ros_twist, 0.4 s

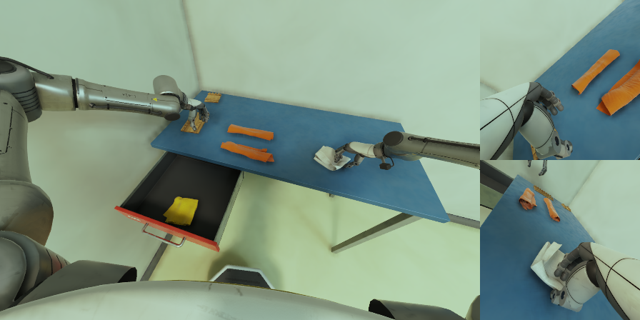R 652 -421 151, 8 7 -99, 71 69 11, 26, tips 15 31 134, 25 72 135, 7 73 135, -11 72 131. L 731 263 261, -2 1 -100, -93 37 2, 59, tips 12 -13 134, 25 -89 136, 6 -89 135, -12 -89 131. Base. Head 6 50. Camera 133 7 739, 64 7 -77, 11 -99 0

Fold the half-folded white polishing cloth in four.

right_twist: {linear: {x: -0.002, y: -0.002, z: 0.000}, angular: {x: 0.00, y: 0.00, z: 0.00}}
right_gripper: {position: 0.010}
right_thumb: {thumb_x: 0.003, thumb_y: 0.034, thumb_z: -0.009}
right_index: {index_x: -0.003, index_y: -0.016, index_z: -0.004}
right_middle: {middle_x: 0.000, middle_y: -0.010, middle_z: -0.003}
right_ring: {ring_x: 0.000, ring_y: -0.012, ring_z: 0.000}
left_twist: {linear: {x: 0.000, y: 0.000, z: 0.000}, angular: {x: 0.00, y: 0.00, z: 0.00}}
left_gripper: {position: 0.060}
left_thumb: {thumb_x: 0.000, thumb_y: 0.000, thumb_z: 0.000}
left_index: {index_x: 0.000, index_y: 0.000, index_z: 0.000}
left_middle: {middle_x: 0.000, middle_y: 0.000, middle_z: 0.000}
left_ring: {ring_x: 0.000, ring_y: 0.000, ring_z: 0.000}
cmd_vel: {linear: {x: 0.000, y: 0.000}, angular: {z: 0.000}}
head: {pan: 0.00, tilt: 0.00}
